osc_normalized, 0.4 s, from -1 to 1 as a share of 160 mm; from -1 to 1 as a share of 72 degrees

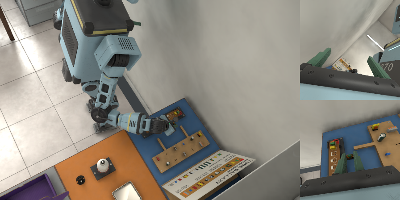R 280 -555 867, 71 11 -69, 16 -99 1, 21. L 253 93 1030, 45 -75 49, -83 -14 54, 110. Base. Camera -294 -1039 2464, 28 37 -88, 92 -38 13

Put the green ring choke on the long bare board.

[0.130, 0.364, -0.063, 0.000, 0.000, 0.000, 1.00, 0.000, 0.000, 0.000, 0.000, 0.000, 0.000, -1.00, 0.000, 0.000, 0.000]
